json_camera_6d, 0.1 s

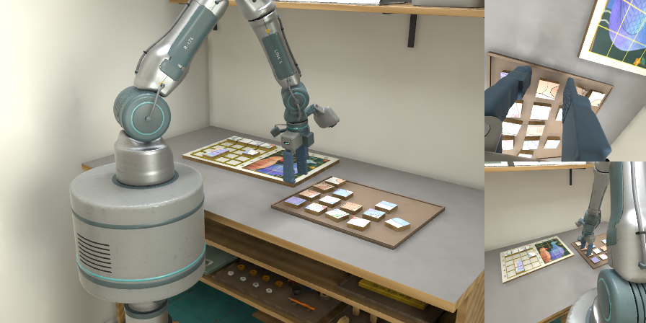R 181 29 1664, 13 87 48, 61 -45 65, 56. Base. Camera 652, 0 -94 -33
{"arm": {"position": [0.181, 0.029, 1.664], "rotation": [-0.779, -0.215, 0.589, 0.614, -0.451, 0.648], "gripper": 0.056}, "base": [0.000, 0.000, 0.000]}

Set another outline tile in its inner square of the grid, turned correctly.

{"arm": {"position": [0.202, 0.060, 1.609], "rotation": [-0.774, -0.209, 0.598, 0.620, -0.442, 0.648], "gripper": 0.056}, "base": [0.000, 0.000, 0.000]}
